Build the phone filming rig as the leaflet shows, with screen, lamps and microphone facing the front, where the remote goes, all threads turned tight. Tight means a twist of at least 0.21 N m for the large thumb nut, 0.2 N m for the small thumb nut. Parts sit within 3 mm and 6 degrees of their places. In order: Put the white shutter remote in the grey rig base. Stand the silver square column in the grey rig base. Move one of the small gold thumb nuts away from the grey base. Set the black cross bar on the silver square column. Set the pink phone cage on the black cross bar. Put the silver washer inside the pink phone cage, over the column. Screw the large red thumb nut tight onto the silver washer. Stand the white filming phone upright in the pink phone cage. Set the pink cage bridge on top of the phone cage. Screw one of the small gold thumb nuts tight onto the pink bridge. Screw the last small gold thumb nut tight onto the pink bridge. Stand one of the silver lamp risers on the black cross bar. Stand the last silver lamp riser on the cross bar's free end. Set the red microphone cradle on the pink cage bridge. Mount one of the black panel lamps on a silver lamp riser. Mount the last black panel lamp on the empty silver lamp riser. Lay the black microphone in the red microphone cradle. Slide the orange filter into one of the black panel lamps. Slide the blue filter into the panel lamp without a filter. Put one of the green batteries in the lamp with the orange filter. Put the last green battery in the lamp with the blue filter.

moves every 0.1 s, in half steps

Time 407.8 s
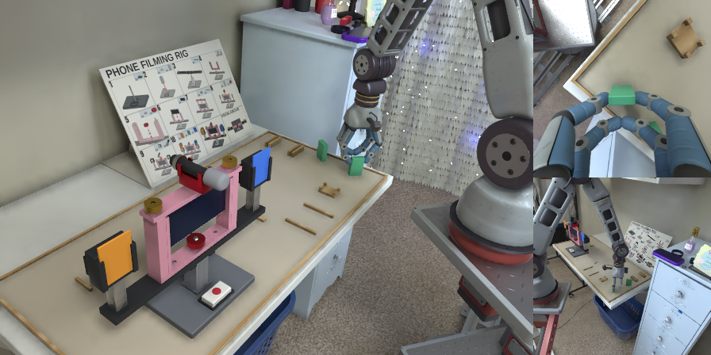C532 R565638508500600500402500479030t519477646i518523646m482505640r482494640e588492468

Ri500473490m500492498r500508498
Rt500517495i500476492m500495499r500506499
Rt500515495i500478492m500496499r500504499
Rt500513496i500480493m500498499r500502499
R500498500t500510497i500485496m500502501r500498501
R500494500t500508498i500487497m500504502r500496502
R498486500t500508498i500488497m500505502r500495502
R492472493t500507498i500489497m500505502
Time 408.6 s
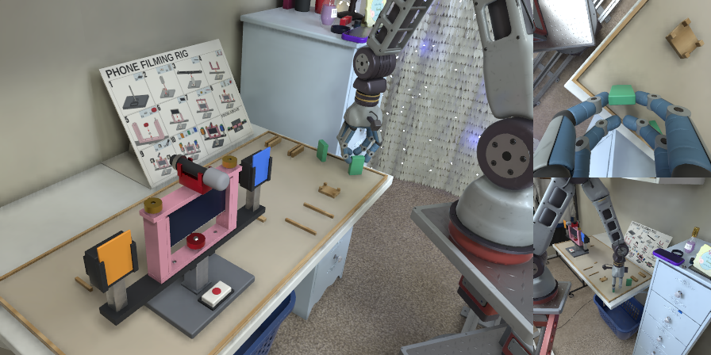C532 R565637508500600500402500479031t519477647i518524647m482508643r482490643e589492467

R485460485500498500500t500507498i500490497m500504501r500496501
R468448469500496500500i500491498
R451442456500492500500i500490497r500499500
R433440439500490500500t500508498i500489497m500499500r500501500
R421444428498488500500t500509497i500487496m500497499r500502499
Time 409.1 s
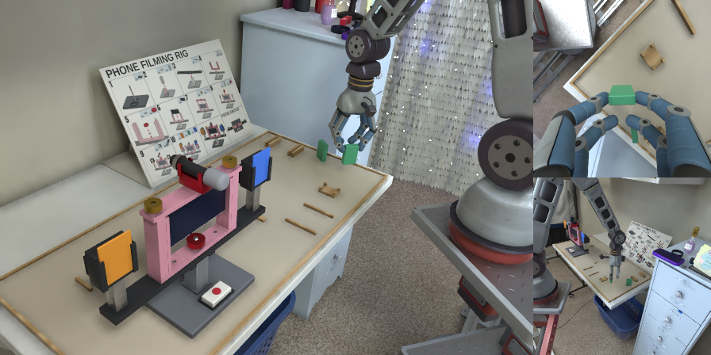C532 R555624499500600501403500474032t519477647i518524647m482512644r482486644e590485454

R416448421498488500500r500503499
R414450421498486500500r500502499
R414450419498486500500t500508498
R412448419498486502500
R414448419498488502500i500488497m500501501r500499501
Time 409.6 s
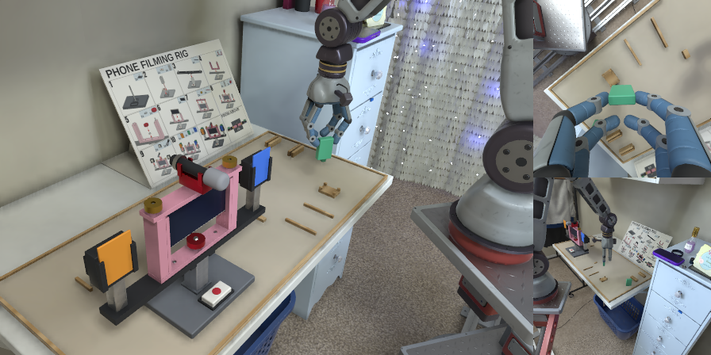C532 R534610479500600501407500463031t519477647i518524647m482510643r482489643e589482439

R414448421498488502500
R412450421498488500500t500508498i500489497r500498501
R412448419498486500500t500507498i500490497m500501500
R412450419498486500500m500502500r500498500
R414448421498486502500t500506498i500491497
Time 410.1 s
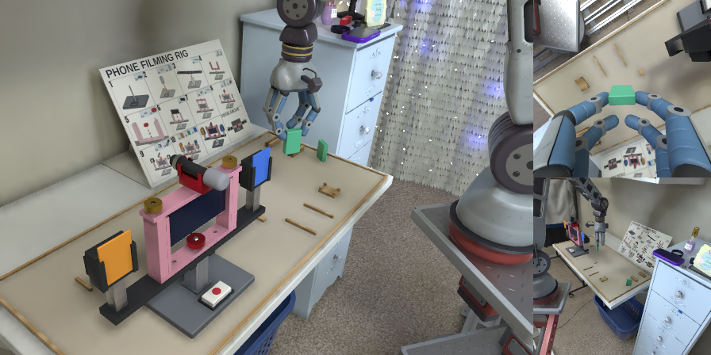C532 R512597459500600500412500453031t519477647i518524647m482512644r482487644e585482431

R412452421498488502500
R412454419498488502500t500507498i500490497m500499500r500501500
R410462417500486502500t500510497i500487497m500497499r500503499
R410468417500486500500t500511497i500485496m500495498r500505498
R408476417498486500500i500486496
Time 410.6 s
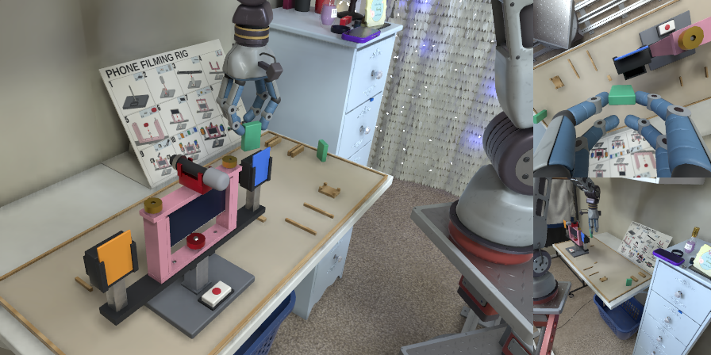C532 R490586438499600500418500443031t519477647i518524647m482510643r482489643e575485426

R408480415498486500500t500509497i500487496m500499500r500501500
R408482415498486502500i500488497m500502501r500498501
R407484412500486502500t500507498i500489497m500503501r500497501
R409484413500486502500i500490497m500503501r500497501
R411484409498486502500m500503501r500497501
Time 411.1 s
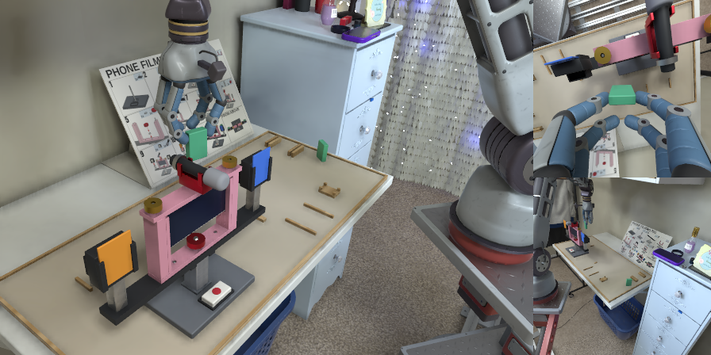C532 R466582416499600500425500433031t519477647i518524647m482511644r482488644e558494418

R421484404498486502500
R432488396498486500500i500489497m500501500r500499500
R446492389500486500500i500488497m500499500r500501500
R455498384500486502500t500508497m500498499r500502499
R461504381500486502500i500487496
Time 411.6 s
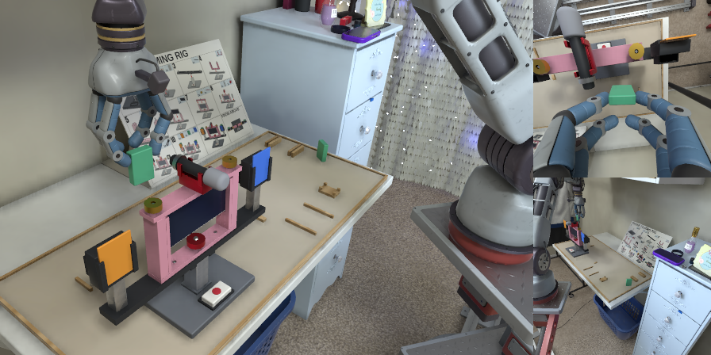C532 R450579390499600499434499425031t519477647i518524647m482512644r482487644e543507406

R463510383498486502500
R468520399498488500500t500509497i500486496m500498499r500502499
R476526418498490502500t500511497i500485495m500496499r500504499
R484536447500494502500i500484495m500496499r500504499
R492534469500496500500
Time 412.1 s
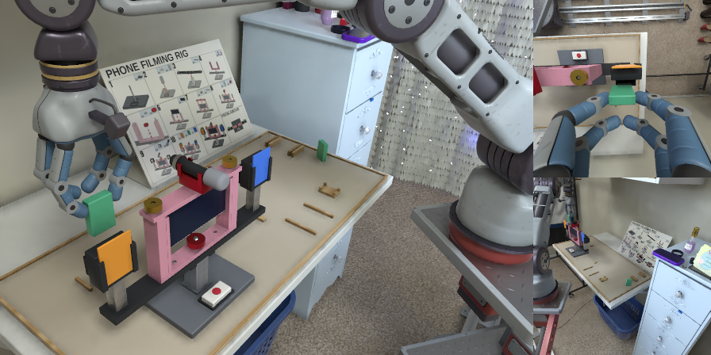C532 R443583367499600499441498419031t519477647i518524647m482508643r482490643e534520395

R495528488t500510497i500485496m500499500r500501500
R498520496t500509497i500487496m500502501r500498501
R500510500t500508497i500488496m500504501r500496501
Rt500507498i500489497m500504501r500496501
Ri500490497m500503501r500497501
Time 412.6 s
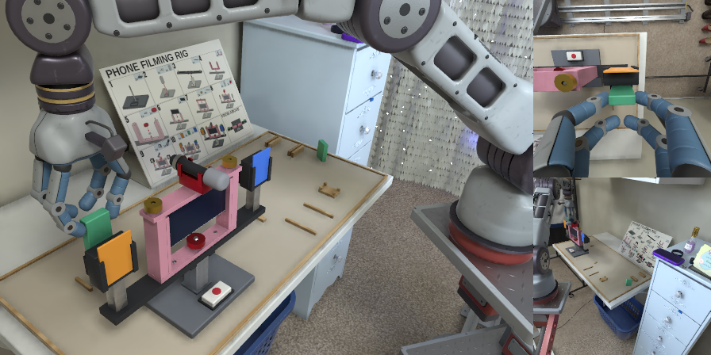C532 R442589364499600499442499419031t519477647i518524647m482509643r482489643e533522393

Rt500509498i500488497m500499500r500501500
Rt500510497i500486496m500497499r500503499
Rt500511497
R500502500500500502500t500510497m500499500r500501500
R500504500t500509497i500488496m500501500r500499500
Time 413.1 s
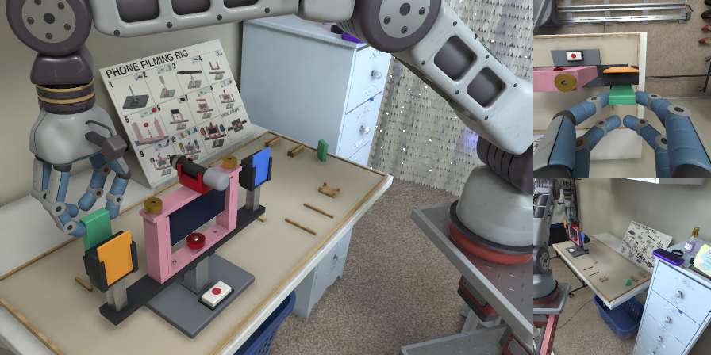C532 R442589365499600499442498419031t519477647i518524647m482508643r482490643e533522394

R502504500t500508498i500489497m500503501r500497501
R500504500t500507498i500490497m500503501r500497501
hold
hold
Ri500489497
R502500500
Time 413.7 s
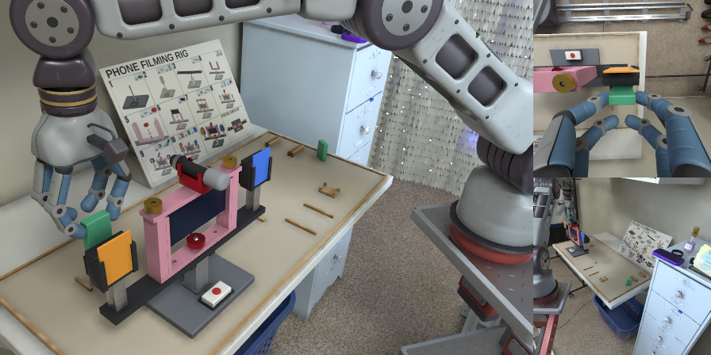C532 R442590365498600499442498419031t519477647i518524647m482511644r482487644e534522394

R502502498
R504504498
R502506498502500498500
R502506500
R500508500
